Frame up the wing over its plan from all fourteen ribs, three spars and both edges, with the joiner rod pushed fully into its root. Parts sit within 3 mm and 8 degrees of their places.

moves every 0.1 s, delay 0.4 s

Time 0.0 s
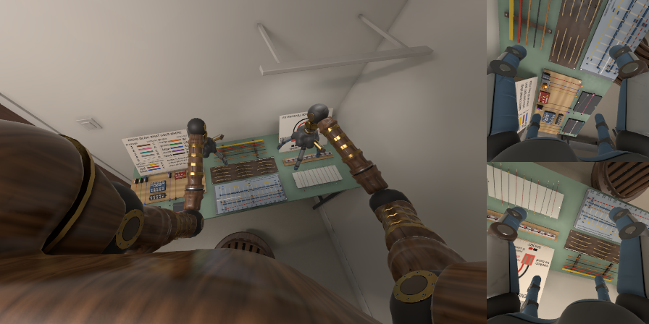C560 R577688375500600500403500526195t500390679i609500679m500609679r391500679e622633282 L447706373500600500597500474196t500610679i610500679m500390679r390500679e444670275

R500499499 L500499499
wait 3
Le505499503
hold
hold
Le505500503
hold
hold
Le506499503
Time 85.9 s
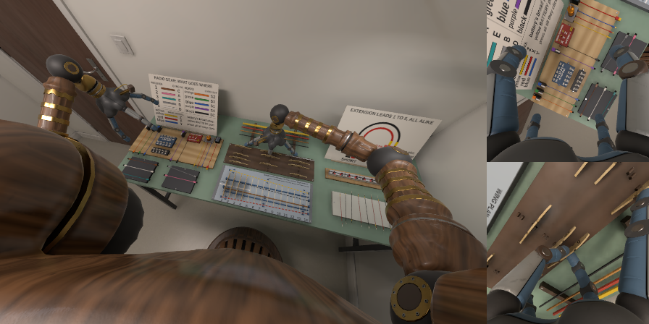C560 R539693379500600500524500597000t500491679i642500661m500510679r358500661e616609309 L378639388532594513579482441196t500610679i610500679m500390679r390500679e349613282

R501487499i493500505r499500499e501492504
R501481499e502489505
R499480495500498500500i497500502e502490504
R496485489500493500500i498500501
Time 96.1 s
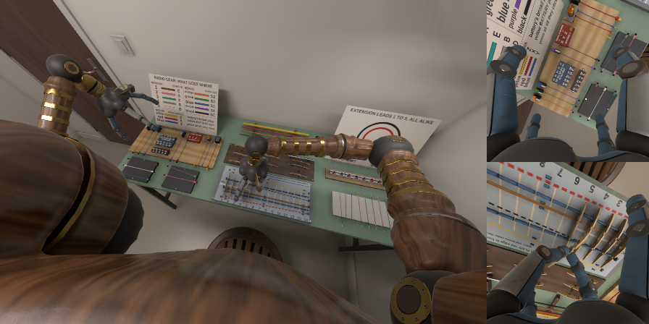C560 R511683329499600501416499554000t500491679i632500668m500509680r367500668e613602314 L378639388532594513578481441196t500610679i610500679m500390679r390500679e350613283

hold
hold
hold
R501504499
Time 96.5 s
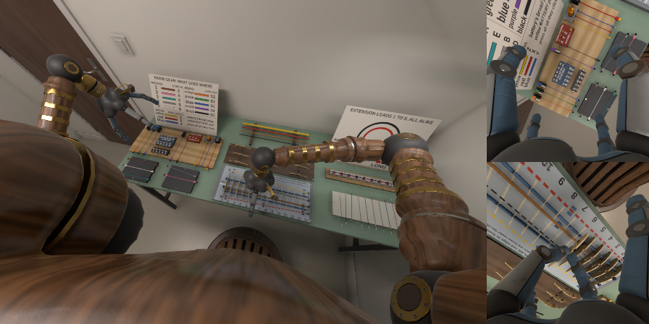C560 R516685318500600501403499524000t500491679i632500668m500509680r368500668e619598313 L378639388532594513578481441196t500610679i610500679m500390679r390500679e349613283

R501508499499500501500
R501509498
R501508498500500501500
R501507499
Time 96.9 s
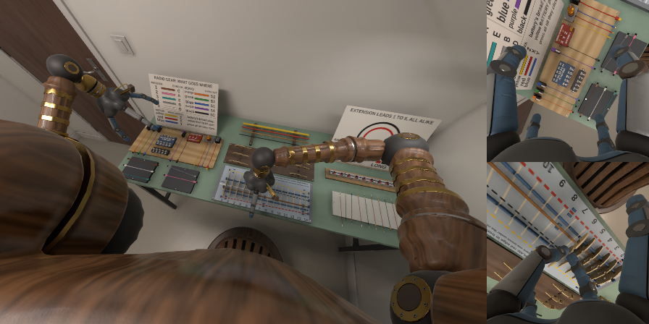C560 R516685318500600500403500524000t500491679i632500668m500509680r368500668e619597313 L378639388532594513578482441196t500610679i610500679m500390679r390500679e349613283

R501505500
R500504499
R500504499
hold
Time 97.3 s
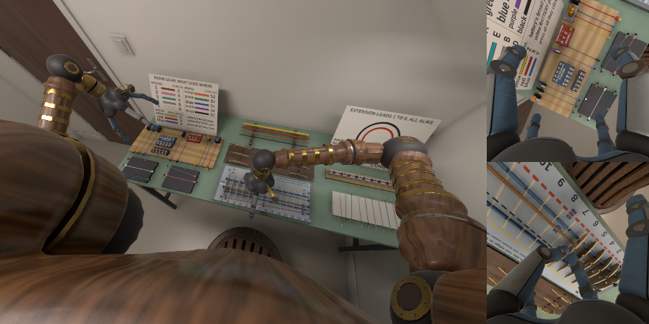C560 R516689318498600499403499524000t500491679i632500668m500509680r368500668e619600312 L378639388532594513579482441196t500610679i610500679m500390679r390500679e349613283

hold
hold
Rt500503498m500495497r500500499
Rt500501499m500498499r500500499
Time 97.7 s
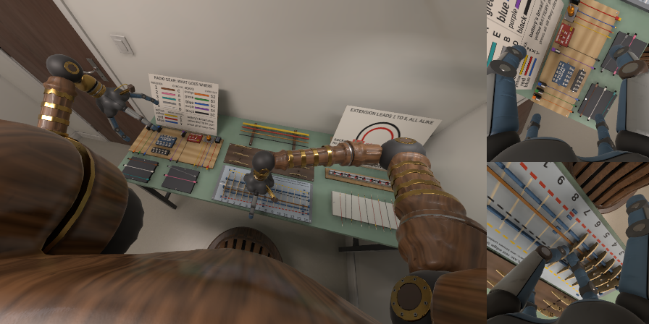C560 R516691318498600499403499524000t500491679i632500668m500509680r368500668e619601311 L378639388532594513578482441196t500610679i610500679m500390679r390500679e349613283

Rt500499500m500501500r499500500
Rt500499500m500501500r499500500
Rt500498500m500502500
Rt500497500m500503500
Rt500496500i502500498m500505500r495500496
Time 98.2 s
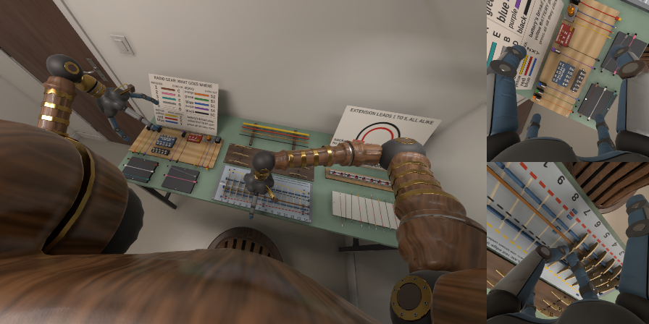C560 R516691318498600499403499524000t500490679i632500668m500509680r368500668e619601311 L378639388532594513578482441196t500610679i610500679m500390679r390500679e349613283

Rt500498500i508500494m500504500r494500496
Ri510500492m500502499r486500490
Ri509500493m500500499r490500492
Ri507500495
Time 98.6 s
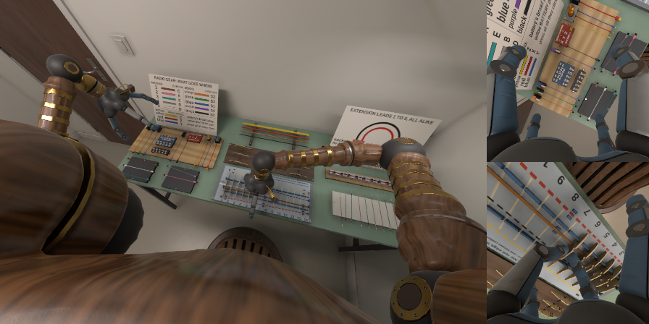C560 R516691318498600499403499524005t500487679i632500668m500512680r371500671e619601311 L378639388532594513578482441196t500610679i610500679m500390679r390500679e349613283

R501497499r495500496
R501493499i502500498
R501488499
R502486499501501500500i501500499r495500496
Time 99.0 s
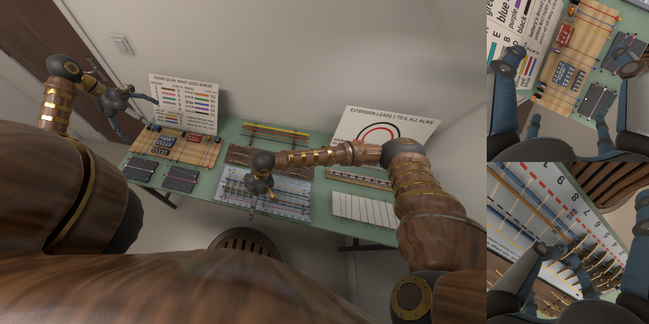C560 R516691318498600499403499524009t500486679i642500660m500514679r362500664e619601311 L378639388532594513578482441196t500610679i610500679m500390679r390500679e349613283

R507488503501505500500i505500496r496500496
R515492509500510500500i505500496e512494494
R529496519499520500500r496500497e522496485
R541498528499529500500r495500496
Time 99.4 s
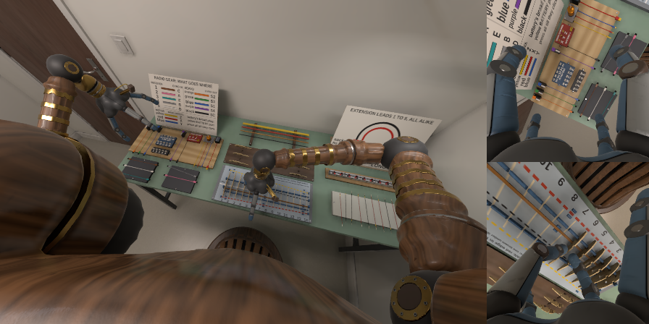C560 R516687318498600500403498524009t500486679i642500661m500514679r358500661e620600312 L378639388532594513578482441196t500610679i610500679m500390679r390500679e349613283

R549499534500535500500r496500496
R553500536500538499500r499500499
R554500537500539499500e525504472
R553500537500538499500r497500498e521503475
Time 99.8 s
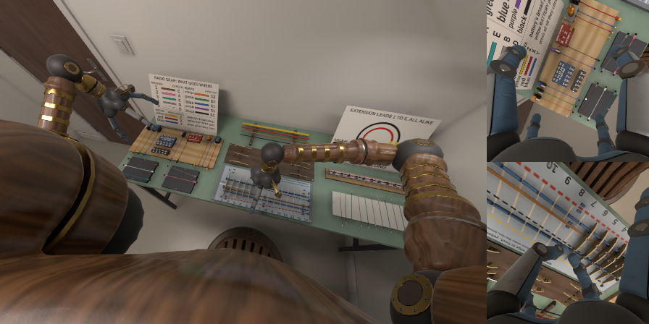C560 R525685324498600500411499546009t500486679i646500658m500514679r356500659e626598308 L378639388532594513578481441196t500610679i610500679m500390679r390500679e350613283

R553500537500538499500e516505478
R553501537500538499500r499500498e511506482
R551502534501536499500e507506486
R545502530501532499500e504505490
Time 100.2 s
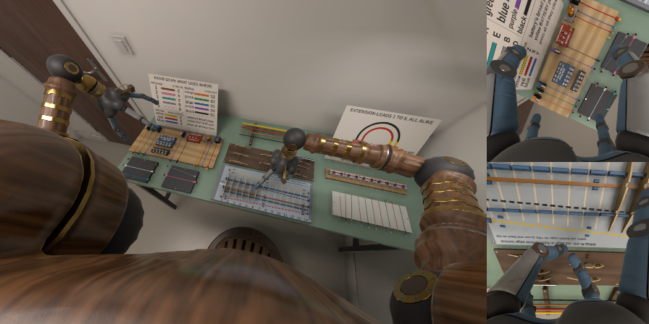C560 R548685341499600500451500587009t500486679i645500659m500514679r356500659e639600294 L378639388532594513578482441196t500610679i610500679m500390679r390500679e349613283

R532502522501523499500r499500500
R520501513501514499500r500500501
R509500505501506499500r500500501
R503499501
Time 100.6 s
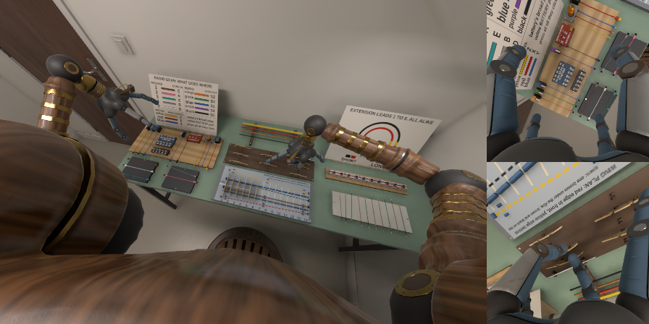C560 R571685357499600499506501600009t500486679i645500659m500514679r355500657e645602285 L378639388532594513578482441196t500610679i610500679m500390679r390500679e349613283

hold
hold
R500506498r499500499
R500513499
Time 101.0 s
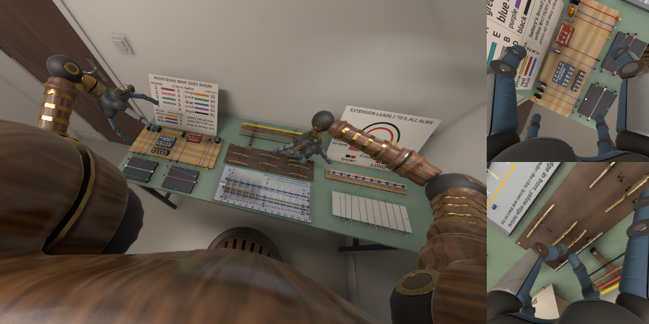C560 R578686362500600500525501597009t500486679i645500659m500514679r354500657e645604283 L378639388532594513578482441196t500610679i610500679m500390679r390500679e349613283

R500513499
R500510499
R500508499r498500498
R500505498
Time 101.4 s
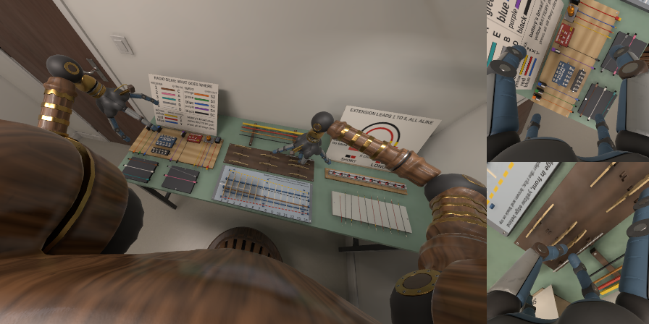C560 R578688362500600500524500597009t500486679i645500659m500514679r355500659e645604283 L378639388532594513579482441196t500610679i610500679m500390679r390500679e349613283

R500502498
hold
hold
Rt500504499m500497500r498500498
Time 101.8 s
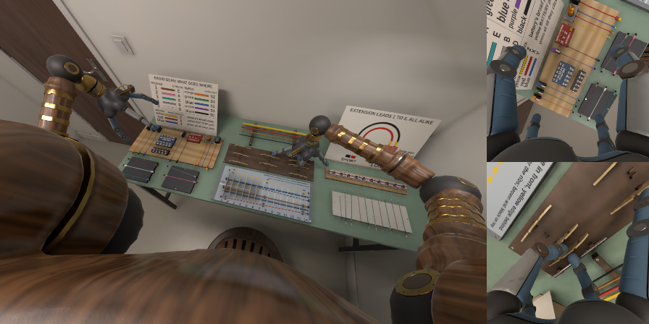C560 R578693362500600500524500597009t500486679i645500659m500514679r356500659e644607282 L378639388532594513578482441196t500610679i610500679m500390679r390500679e349613283

Rt500506499m500495500
Rm500495500
Rt500505500m500494500
Rt500501499i501500499m500497498
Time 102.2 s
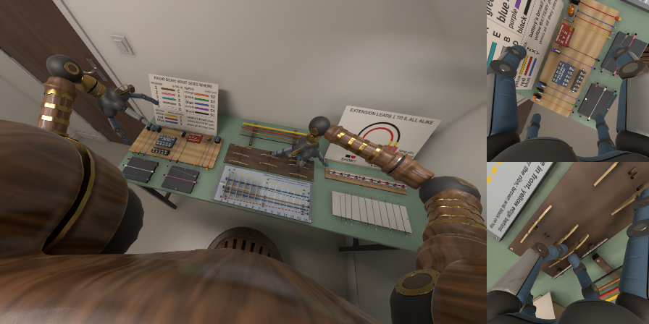C560 R578693362500600500524500597008t500486679i645500659m500514679r356500659e644608282 L378639388532594513578482441196t500610679i610500679m500390679r390500679e349613283

Rt500502498i498500501m500495496r501500500
R501500499i496500503r502500502
Rt500505498i496500503m500493497r503500502
Ri499500501r501500501
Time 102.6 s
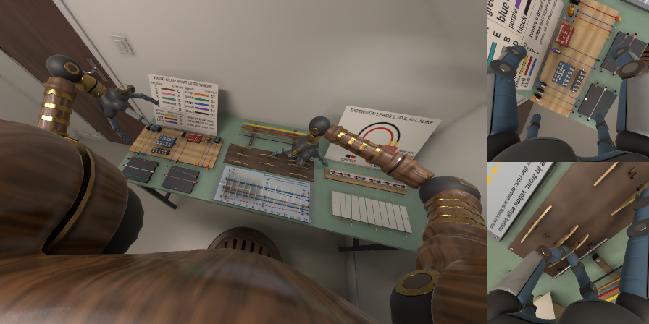C560 R578693362500600500524500597000t500491679i645500659m500511680r357500660e644608282 L378639388532594513578482441196t500610679i610500679m500390679r390500679e349613283

hold
hold
R500495499
R501490499e501493504
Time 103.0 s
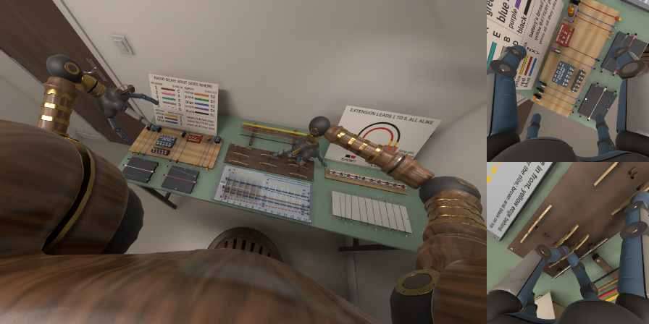C560 R578693362500600500524500597000t500491679i636500666m500510679r362500665e644608282 L378639388532594513578482441196t500610679i610500679m500390679r390500679e349613283

R501483499e503489505
R500479498500499500500
R495482494500495500500
R488488488500490500500
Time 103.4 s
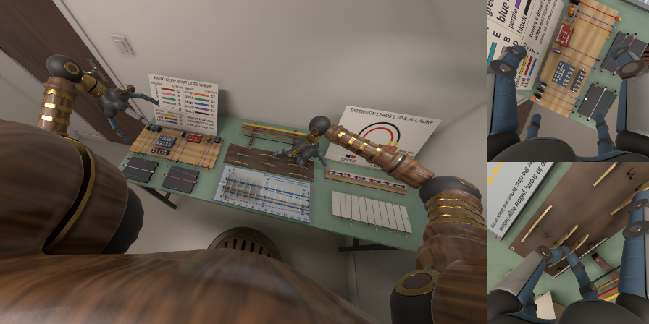C560 R578692362500600500524500597000t500491679i639500664m500510680r362500664e644607282 L378639388532594513578482441196t500610679i610500679m500390679r390500679e349613283

R476494479500480500500
R465498470500471500500e497494509
R458499463500465500500e495492513
R456499460499463500500e491492517
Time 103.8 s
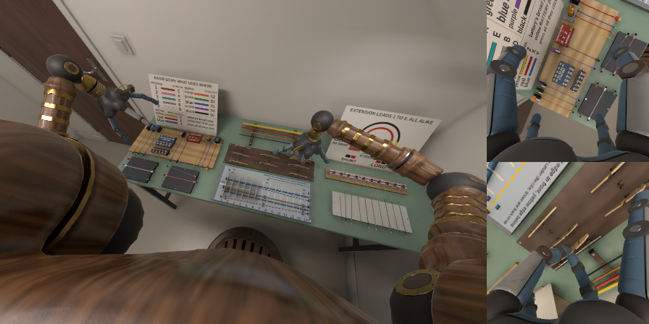C560 R576684360500600500519500598000t500491679i639500664m500510680r361500664e646603283 L378639388532594513578482441196t500610679i610500679m500390679r390500679e349613283

R455499459499462500500e488493520
R454500459499461500500e485494523
R454501459499461501500e480495526
R454501460499462501500e476495528
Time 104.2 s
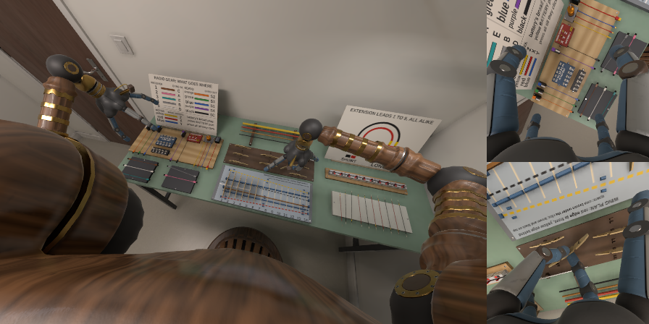C560 R560683347500600501473499596000t500491679i639500664m500510680r361500664e645600286 L378639388532594513578482441196t500610679i610500679m500390679r390500679e349613283

R457502462499464500500e473497529
R462503466500468500500e472498527
R473503475500477501500
R484501484499486501500
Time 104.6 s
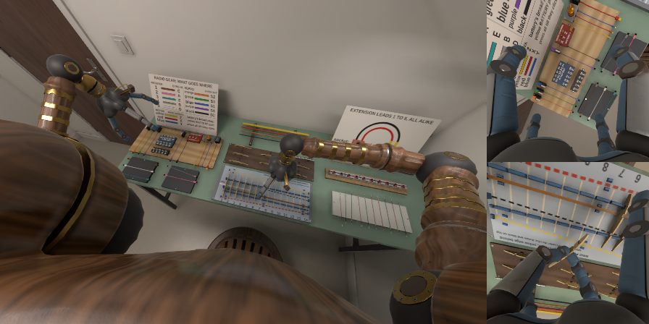C560 R540684330500600500424500565000t500491679i639500664m500510680r361500664e639597296 L378639388532594513579482441196t500610679i610500679m500390679r390500679e349613283

R493500492499494501500
hold
hold
hold
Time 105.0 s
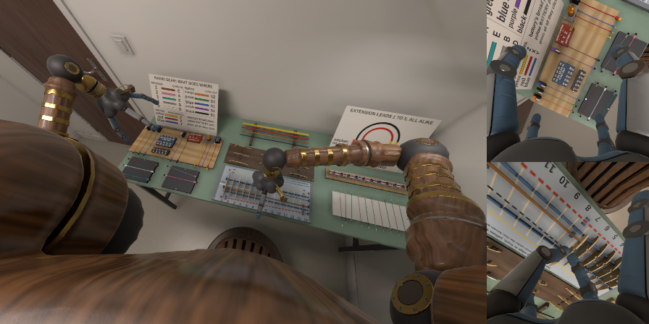C560 R525685317500600501404500527000t500491679i639500664m500510680r361500664e628596307 L378639388532594513579481441196t500610679i610500679m500390679r390500679e350613283

R501505499500500501500
R501510499
R502511499500499501500
R501509499
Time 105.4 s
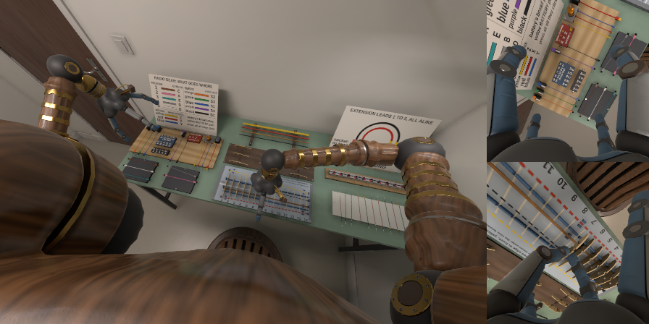C560 R524685316500600500403500524000t500491679i639500664m500510680r361500664e626596308 L378639388532594513578482441196t500610679i610500679m500390679r390500679e349613283

R500507499
R500505499
R501504499
R501504499
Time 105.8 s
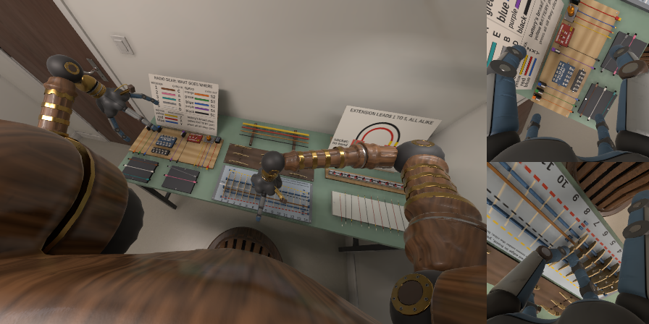C560 R524689316499600500403499523000t500491679i639500664m500510680r361500664e627598307 L378639388532594513578482441196t500610679i610500679m500390679r390500679e349613283

hold
hold
Rt500503498i499500500m500495497r501500500
Rt500501499i499500500m500498499r501500500
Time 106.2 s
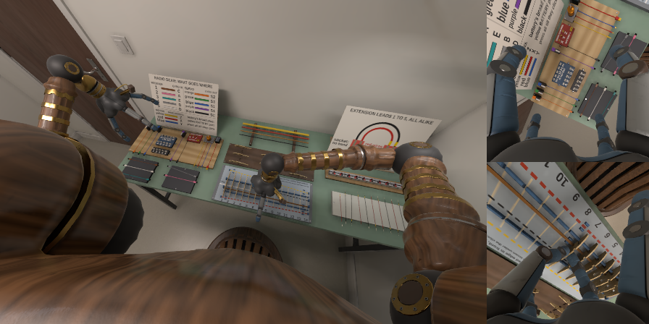C560 R524692316498600500403499523000t500491679i639500664m500510680r361500664e626600307 L378639388532594513578482441196t500610679i610500679m500390679r390500679e349613283

Rt500499500i501500500m500501500r499500500
Rt500499500
Rt500498500m500502500
Rt500497500m500503500
Rt500496500i499500501m500504500r501500501
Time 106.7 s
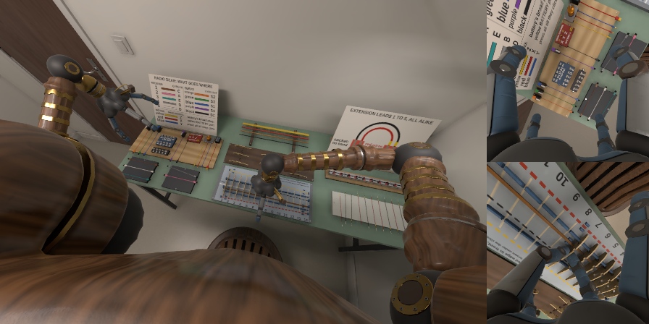C560 R524692316498600500403499523000t500491679i637500665m500510680r363500665e626600306 L378639388532594513578482441196t500610679i610500679m500390679r390500679e349613283

Ri502500499m500503500r498500499
Rt500499500i504500496r495500496
Rm500501500
Ri503500497
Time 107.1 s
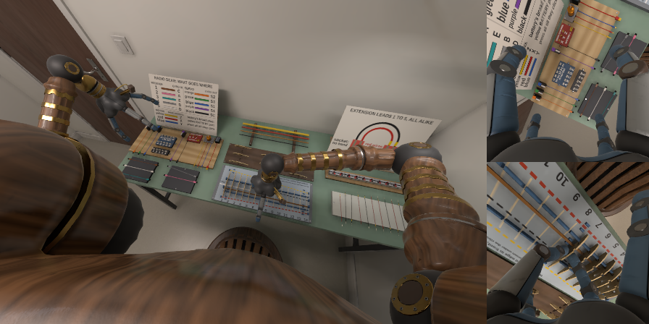C560 R524692316498600500403499523005t500488679i639500664m500512680r361500664e626600306 L378639388532594513578482441196t500610679i610500679m500390679r390500679e349613283

R500496499
R501493499i505500496
R501488499r499500499
R502485499500501500500i505500496r498500498
